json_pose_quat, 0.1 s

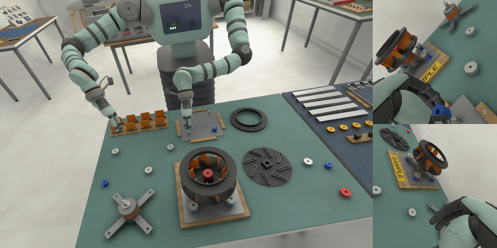R 527 -327 176, 0 1 -100, 87 50 0, 40, tips 13 13 104, 18 65 105, 4 66 105. L 472 -60 68, 0 0 -100, -100 0 0, 13, tips 13 -26 105, 20 -51 105, 5 -53 105. Base. Camera 1098 -89 644, -74 3 -67, 13 99 -10
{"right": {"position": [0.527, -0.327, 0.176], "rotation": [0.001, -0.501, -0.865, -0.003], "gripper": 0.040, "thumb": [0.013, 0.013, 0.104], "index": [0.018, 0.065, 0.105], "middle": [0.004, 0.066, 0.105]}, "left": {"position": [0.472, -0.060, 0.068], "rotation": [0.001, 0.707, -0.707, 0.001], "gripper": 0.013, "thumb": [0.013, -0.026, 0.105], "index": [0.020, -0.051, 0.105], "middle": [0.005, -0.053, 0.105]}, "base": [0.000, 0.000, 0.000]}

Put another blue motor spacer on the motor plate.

{"right": {"position": [0.527, -0.328, 0.175], "thumb": [0.012, 0.013, 0.104], "middle": [0.003, 0.066, 0.105]}, "left": {"position": [0.472, -0.059, 0.061], "gripper": 0.000, "thumb": [0.014, -0.043, 0.099], "index": [0.018, -0.043, 0.103], "middle": [0.005, -0.044, 0.101]}}
